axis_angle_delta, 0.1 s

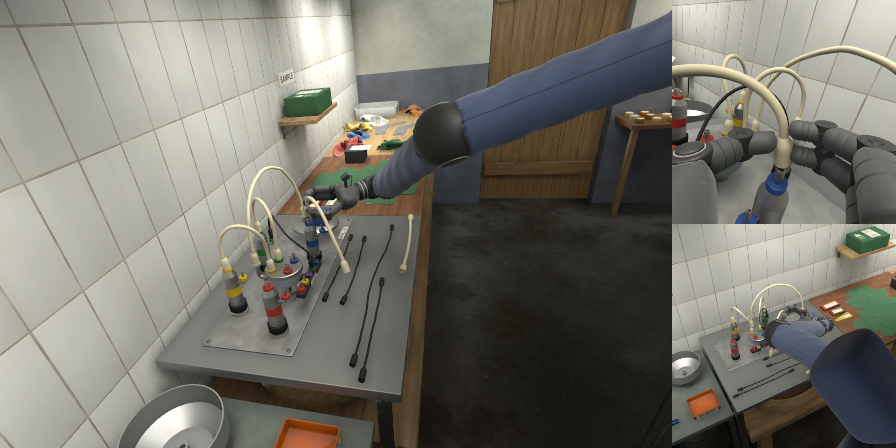R 881 -772 214, 98 20 -5, 21 -96 20, 11, tips 0 -19 159, 15 13 160, -15 17 161. Base. Camera 883 288 701, -8 -88 -47, -98 15 -12

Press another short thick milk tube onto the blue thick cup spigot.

position: 0.0 0.0 0.1; rotation: 0.85 0.45 0.27 0.1; gripper: 0.0; thumb: 0.0 1.3 -0.7; index: 0.0 -0.9 -0.5; middle: 0.0 -1.3 -0.7
base: 0.0 0.0 0.0
